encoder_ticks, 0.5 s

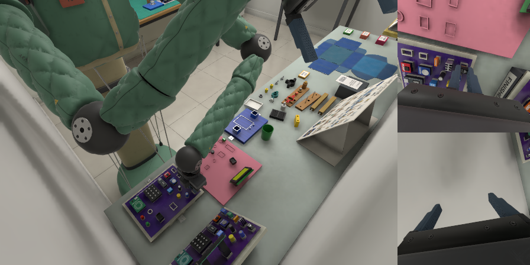R joints 67 -4 -49 93 -4 -117 -41, 863 150 1493, 78 -27 -57, -58 4 -81, 110. L joints 53 28 -93 98 54 -76 -9, 624 8 836, 0 0 -100, 100 9 0, 16. Torso joints 945. Camera 982 -190 1649, -53 37 -76, 62 78 -6
2811,1998,1493,3109,2002,722,1583,110,2654,2363,987,3160,2658,1186,1948,16,945

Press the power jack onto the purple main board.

2811,1998,1494,3109,2003,723,1583,110,2648,2359,985,3148,2653,1194,1944,0,945
